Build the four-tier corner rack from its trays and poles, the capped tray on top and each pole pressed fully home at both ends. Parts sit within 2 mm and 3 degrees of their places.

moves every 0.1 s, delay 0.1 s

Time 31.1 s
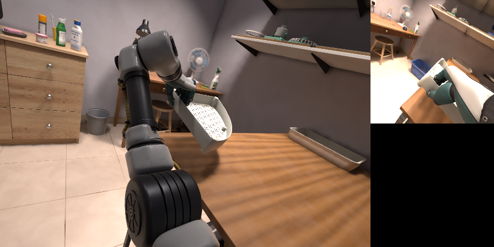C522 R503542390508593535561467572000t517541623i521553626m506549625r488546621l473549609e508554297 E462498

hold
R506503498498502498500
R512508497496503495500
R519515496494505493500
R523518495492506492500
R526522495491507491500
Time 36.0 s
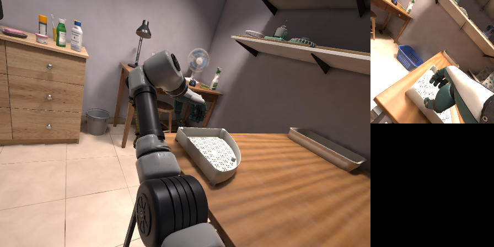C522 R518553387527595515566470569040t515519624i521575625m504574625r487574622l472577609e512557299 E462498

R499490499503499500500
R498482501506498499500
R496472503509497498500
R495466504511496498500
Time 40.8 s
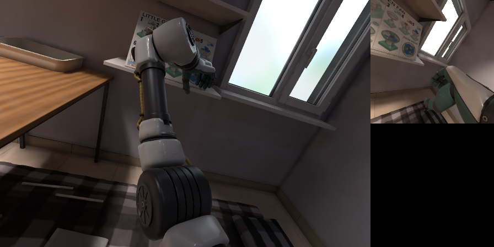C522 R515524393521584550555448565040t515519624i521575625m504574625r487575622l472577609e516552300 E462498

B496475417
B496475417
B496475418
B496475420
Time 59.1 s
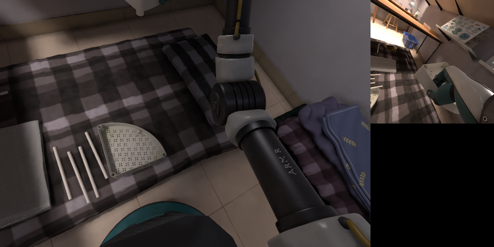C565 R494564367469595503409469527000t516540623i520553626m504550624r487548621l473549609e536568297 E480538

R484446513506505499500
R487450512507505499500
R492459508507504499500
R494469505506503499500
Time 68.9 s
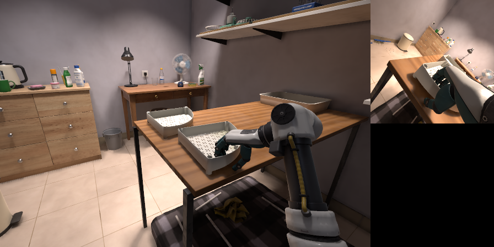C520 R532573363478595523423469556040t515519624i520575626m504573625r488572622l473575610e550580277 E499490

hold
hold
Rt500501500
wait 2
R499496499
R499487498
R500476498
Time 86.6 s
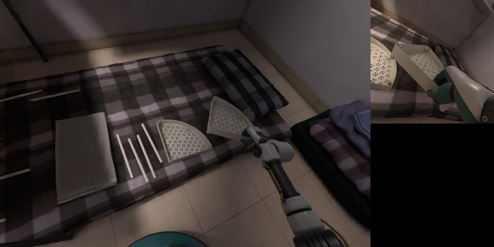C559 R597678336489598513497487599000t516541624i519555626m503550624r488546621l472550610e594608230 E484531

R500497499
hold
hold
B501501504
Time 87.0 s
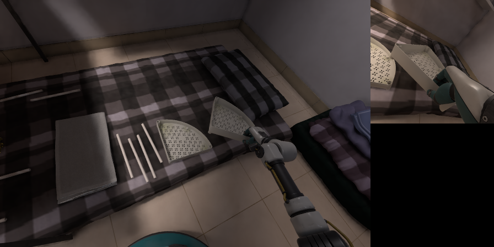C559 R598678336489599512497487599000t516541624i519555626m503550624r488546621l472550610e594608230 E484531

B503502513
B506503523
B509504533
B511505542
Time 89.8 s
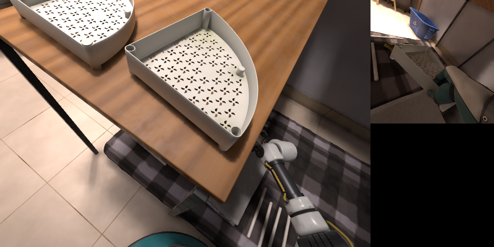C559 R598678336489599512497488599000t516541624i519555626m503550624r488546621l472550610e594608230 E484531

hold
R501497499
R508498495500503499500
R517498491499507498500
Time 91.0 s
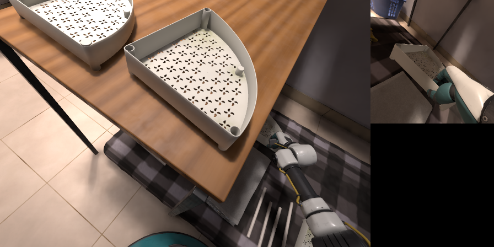C559 R633679330498600509543493590000t516542624i519555626m503550624r488546621l472550610e600603231 E484531

R536511480495517496500
R530512478495515495500t504531484
R521511479495511495500
R514508484496507496500
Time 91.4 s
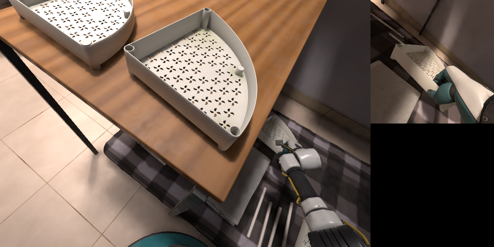C559 R646684321504600500561497579000t516542624i519555626m503550624r488546621l472550610e598604233 E484531

R507502491498504498500
R502499496
hold
hold
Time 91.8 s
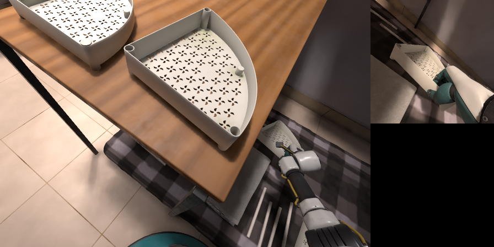C559 R648686318505600498564498577000t516542624i519555626m503550624r488546621l472550610e598604234 E484531

R496505500501499500500
R494514499502499501500
R495517499
R497512500
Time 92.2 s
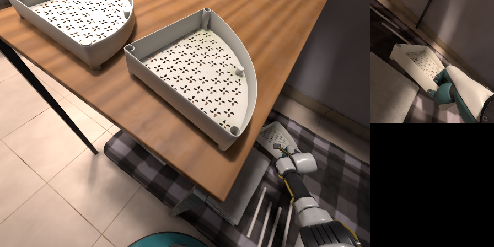C559 R647691318504600499563498578000t516542624i519555626m503550624r488546621l472550610e594606237 E484531

R494505503
R491500504
R490497506
R489497506
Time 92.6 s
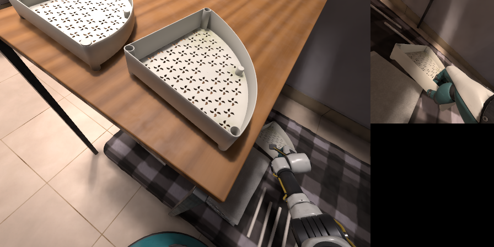C559 R644693320504600499563498578000t516542624i519555626m503550624r488546621l472550610e591607240 E484531

R486496509
R482496512
R479497514
R477497515
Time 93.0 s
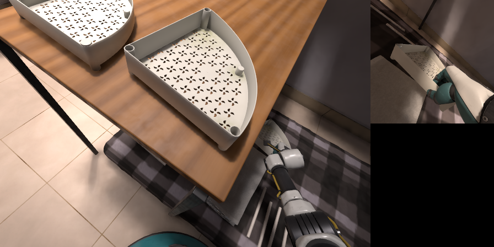C559 R637693325504600499563498578000t516542624i519555626m503550624r488546621l472550610e588609242 E484531

R476497515
R476497515
R476497515
R476497515
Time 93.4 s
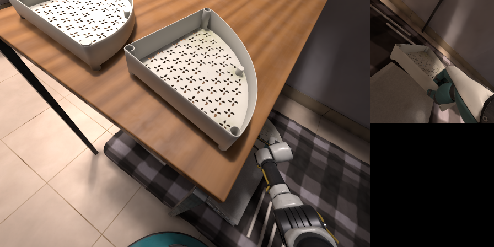C559 R628693332504600499563498578000t516542624i519555626m503550624r488546621l472550610e582610246 E484531

R477497515
R477497516
R476496516
R476496515
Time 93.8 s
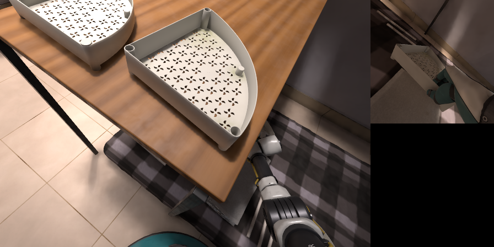C559 R618693339504600499563498578000t516542624i519555626m503550624r488546621l472550610e575611252 E484531

R477497515
R477497515
R478497513
R481496511
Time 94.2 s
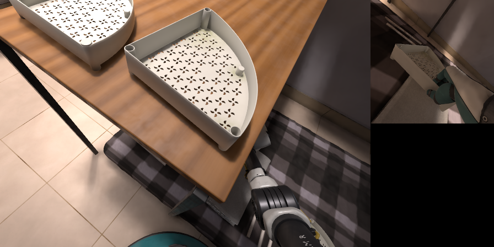C559 R609693345504600499563498578000t516542624i519555626m503550624r488546621l472550610e569609258 E484531

R486496508
R491496506
R494497503
R494496503
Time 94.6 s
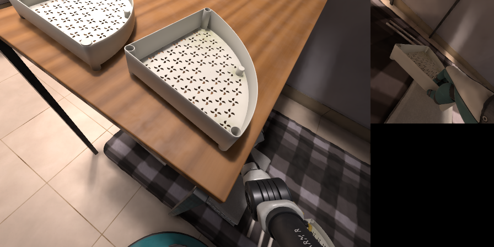C559 R605693349504600499563498578000t516542624i519555626m503550624r488546621l472550610e565608262 E484531

R494496502
R494496503
R494496503
R495495502
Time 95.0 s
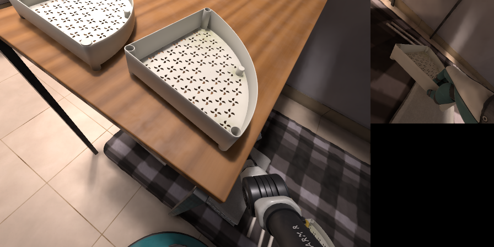C559 R603693350504600499563498578000t516542624i519555626m503550624r488546621l472550610e564607264 E484531

R497488500
R500481499
R502476497
R503476496
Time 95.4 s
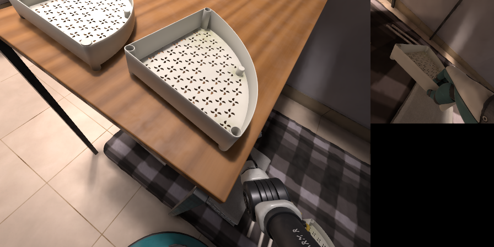C559 R602688350504600499563498578000t516542624i519555626m503550624r488546621l472550610e566610259 E484531

R502483497
hold
hold
hold
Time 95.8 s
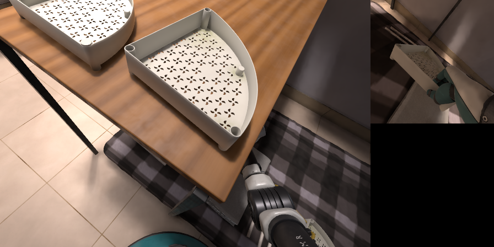C559 R603685350504600499563498578000t516542624i519555626m503550624r488546621l472550610e568611256 E484531

R498496500503497502500
R496496501506494503500
R494496501508490504500
R489495501510488504500
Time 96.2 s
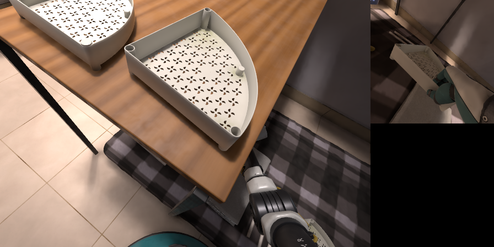C559 R601684351500600505557495582000t516542624i519555626m503550624r488546621l472550610e570612253 E484531

R483493499511486505500
R478493498511484505500
R474493496510483505500
R471493494509482504500
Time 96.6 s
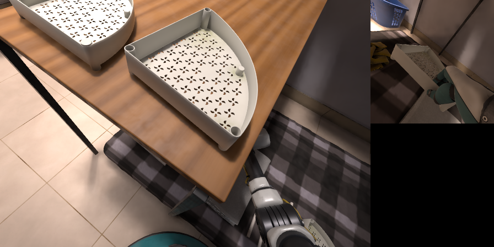C559 R593683351491598519538486591000t516542624i519555626m503550624r488546621l472550610e574615244 E484531

R468494491508482503500
R466495488508481502500
R465498485506481501500
R466500483505481499500
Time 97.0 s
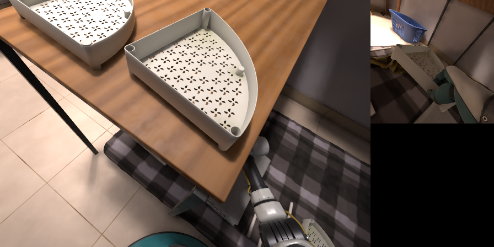C559 R579682347483595525513478597000t516542624i519555626m503550624r488546621l472550610e576617235 E484531

R470502480504480498500
R475504477503480496500
R482506475501480495500
R490507474500481494500
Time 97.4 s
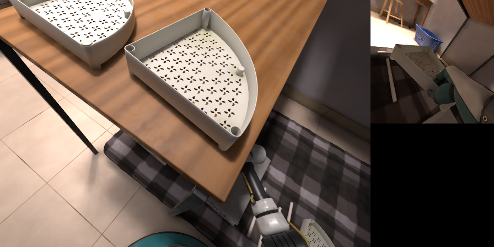C559 R568684338481596523485474595000t516542624i519555626m503550624r488546621l472550610e577618229 E484531

R501509471499482492500
R510510469498483491500
R519510469496484491500
R525508471496486491500
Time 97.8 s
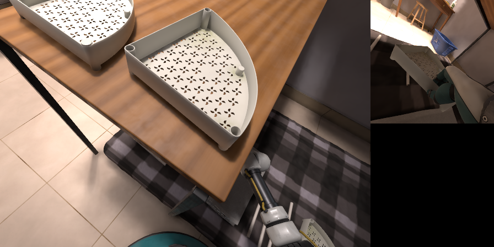C559 R571689326489598515459481589000t516542624i519555626m503550624r488546621l472550610e585615224 E484531

R525505477496490492500
R521503483497494494500
R512500491499497497500
hold
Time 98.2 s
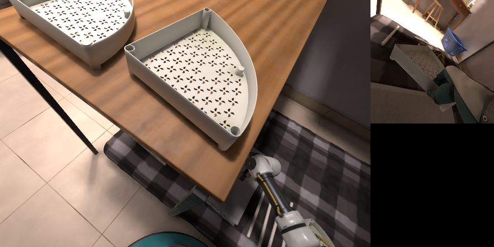C559 R580692319496599510449490585000t516542624i519555626m503550624r488546621l472550610e591612222 E484531

hold
R500497500
R500499500500500501500
R500506499
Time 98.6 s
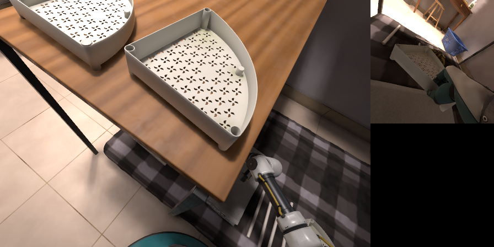C559 R580692319496599510449490585000t516542624i519555626m503550624r488546621l472550610e591612222 E484531

R499514499
R498516498501500501500
R497513498
R496505495
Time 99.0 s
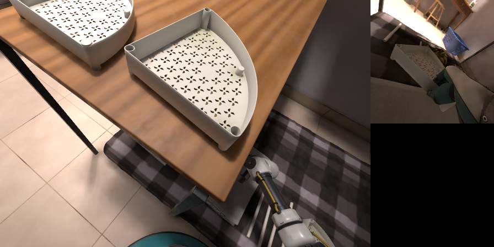C559 R580699318495599510449489585000t516542624i519555626m503550624r488546621l472550610e587614224 E484531

R494500492
R493498490
R492497490
R489497486
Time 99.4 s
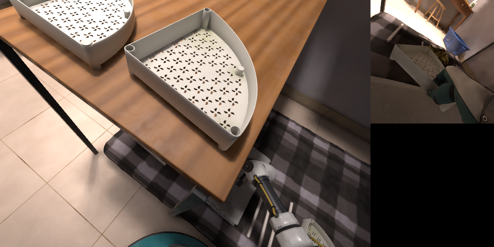C559 R577699315495599510449489585000t516542624i519555626m503550624r488546621l472550610e587614221 E484531

R486498483
R484498479500500501500
R484497478
R483497478
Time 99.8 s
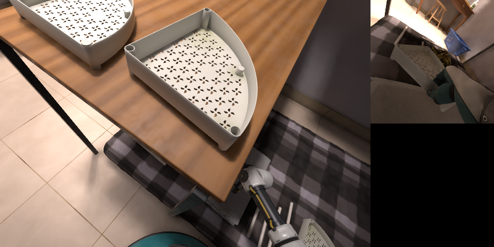C559 R571699307495599510449489585000t516542624i519555626m503550624r488546621l472550610e586615212 E484531

R484498479
R486498483
R491498488
R493498492
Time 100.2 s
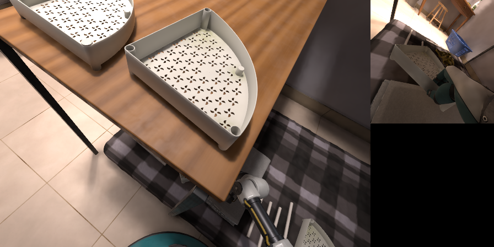C559 R566699300495599510449489585000t516542624i519555626m503550624r488546621l472550610e584616206 E484531

R495498493
R495497494
R496497494
R495498494
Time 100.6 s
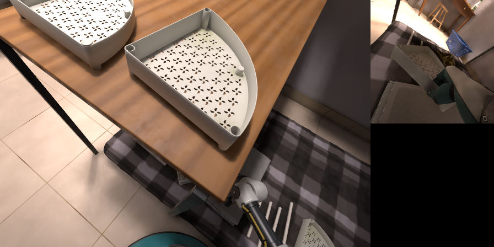C559 R564699298495599510449489585000t516542624i519555626m503550624r488546621l472550610e583616203 E484531

R495497495
R496495496
R498491497
R500483499
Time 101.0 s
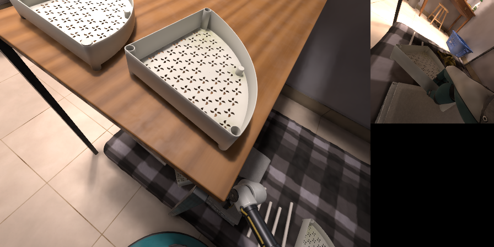C559 R562698296495599510449489585000t516542624i519555626m503550624r488546621l472550610e582616201 E484531

R504477502
R515479505
R526486506
R537492506
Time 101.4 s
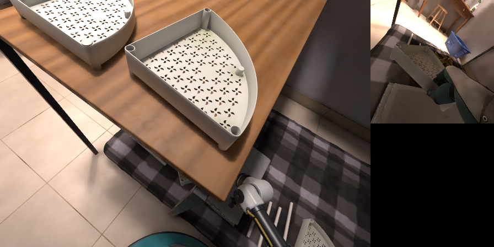C559 R568691298495599510449489585000t516542624i519555626m503550624r488546621l472550610e591611201 E484531

R541495507
R536497506
R527497505
R514497503
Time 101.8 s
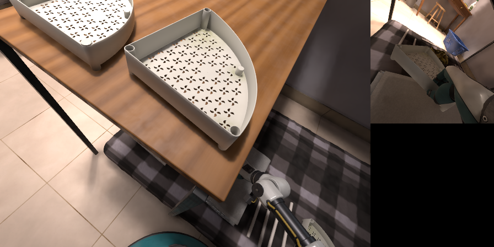C559 R582691300494599510449489585000t516542624i519555626m503550624r488546621l472550610e601604207 E484531

R505497501
hold
hold
hold
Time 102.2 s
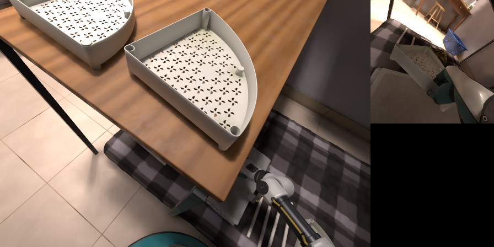C559 R584691300495599510449489585000t516542624i519555626m503550624r488546621l472550610e602603208 E484531

hold
R498498499
hold
hold
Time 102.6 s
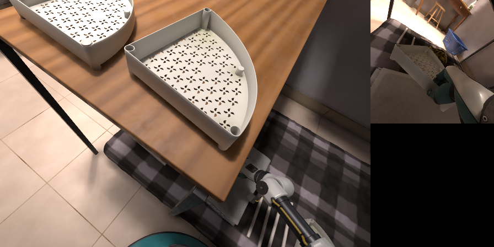C559 R583691300495599510449489585000t516542624i519555626m503550624r488546621l472550610e602604207 E484531

hold
R502490507501501499500
R506482515502501498500
R511472524503501497500
R516466528504502496500
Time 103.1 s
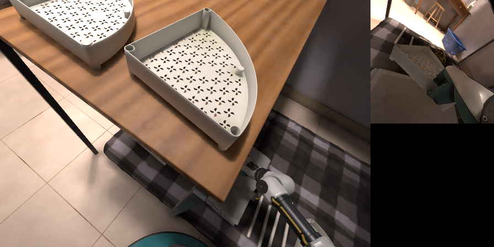C559 R585687304497599511449489585000t516542624i519555626m503550624r488546621l472550610e604602210 E484531

R522461531504505495500
R528461529503507494500
R534463526501510494500
R541467521500512493500
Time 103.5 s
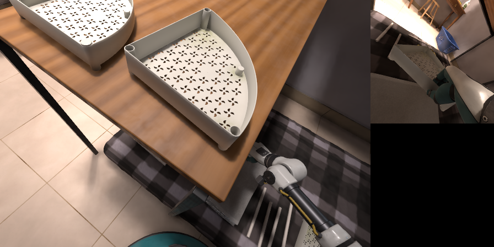C559 R596672317506599514455490589000t516542624i519555626m503550624r488546621l472550610e611594216 E484531

R547473514500515493500
R550479508499517493500
R553485501498519494500
R553489496498520495500
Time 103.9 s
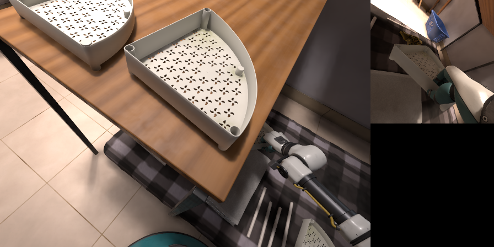C559 R616663322518598509474496597000t516542624i519555626m503550624r488547621l472550610e617584220 E484531

R551494490498520496500
R551496487498520496500
R550498483498520497500
R549499480499520497500
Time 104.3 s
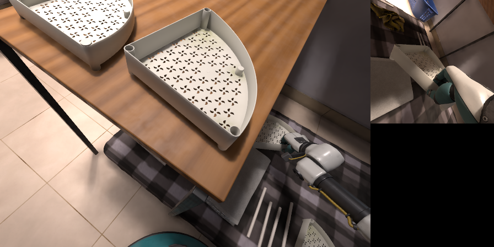C559 R638661318525597499502500600000t516542624i519555626m503550624r488547621l472550610e621578221 E484531

R547500477499520497500
R545501474500520497500
R544501472500520497500
R543501470500519497500
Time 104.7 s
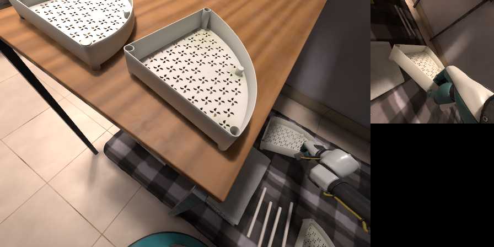C559 R657663308527596490530501595000t516542624i519555626m503550624r488547621l472550610e622574220 E484531

R541500468500520497500
R540500465501520497500
R538500463502520497500
R536501461502520497500
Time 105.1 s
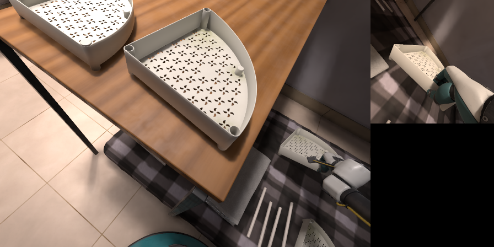C559 R674664294526595483556500583000t516542624i519555626m503550624r488547621l472550610e623573218 E484531

R533500460502520497500
R532500459502520497500
R531499458502520497500
R528499457502519497500
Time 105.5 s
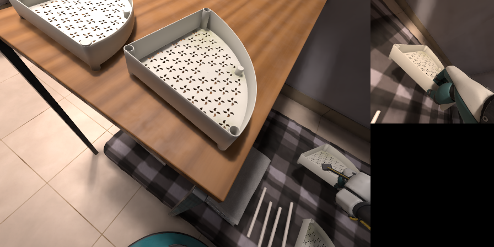C559 R688666278524595478577496564000t516542624i519555626m503550624r488547621l472550610e623573216 E484531

R525499455503519496500
R523499454503520496500
R521499453503520496500
R519499453503519496500
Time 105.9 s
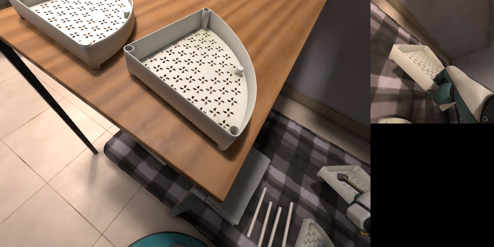C559 R699667259521594475591490539000t516542624i519555626m503550624r488547621l472550610e623573212 E484531

R517499452503519496500
R515499451504519496500
R512499451504519496500
R509499450503519496500
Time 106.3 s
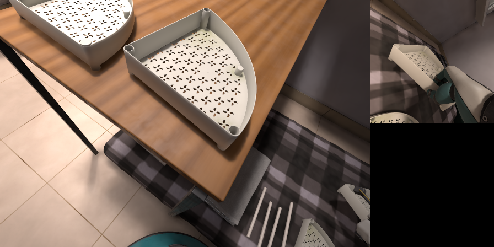C559 R705668239518595474598485513000t516542624i519555626m503550624r488547621l472550610e622575208 E484531

R507500449503520495500
R505500450503519495500
R502500449504519495500
R500500449503519495500
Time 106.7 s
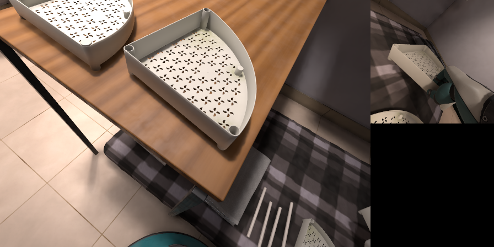C559 R708669219516595473597479484000t516542624i519555626m503550624r488547621l472550610e620576203 E484531

R497501449503520496500
R494502450503519496500
R491502449503519495500
R489502449502519495500
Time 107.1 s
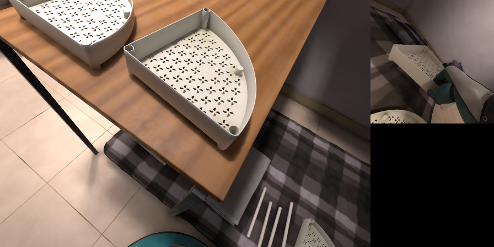C559 R707671198514595474587475458000t516542624i519555626m503550624r488547621l472550610e618578198 E484531

R487503450502520495500
R486503454502518496500
R489502471502511497500
R495498489500504498500
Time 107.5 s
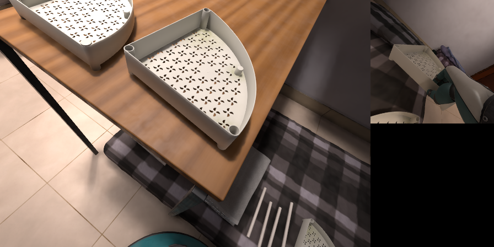C559 R702674179512596473572473436000t516542624i519555626m503550624r488546621l472550610e616580193 E484531

hold
hold
hold
hold
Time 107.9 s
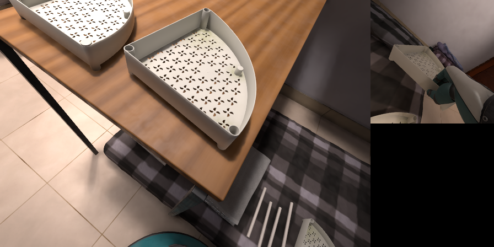C559 R701674178513595473570472435000t516542624i519555626m503550624r488547621l472550610e616580193 E484531

hold
R500496501
hold
hold
